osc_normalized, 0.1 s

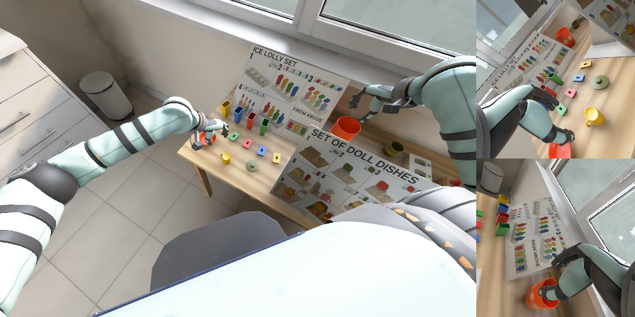R 332 -492 273, 0 0 -100, 98 -18 0, 41, tips 13 12 104, 18 66 105, 3 67 105. L 462 -86 132, -2 -2 -100, -33 94 -1, 50, tips 13 -8 105, 18 -71 106, 3 -71 105. Base. Camera 116 -25 650, 42 -18 -89, -33 -94 4

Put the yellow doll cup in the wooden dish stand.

[0.000, 0.000, 0.000, 0.000, 0.000, 0.000, -0.02, 0.000, 0.000, 0.000, 0.000, 0.000, 0.000, 0.000, 0.000, 0.000, -0.048, -0.032, -0.090, 0.003, 0.000, -0.130, -0.23, 0.000, 0.000, 0.000, 0.000, 0.000, 0.000, 0.000, 0.000, 0.000, 0.000, 0.000, 0.000]
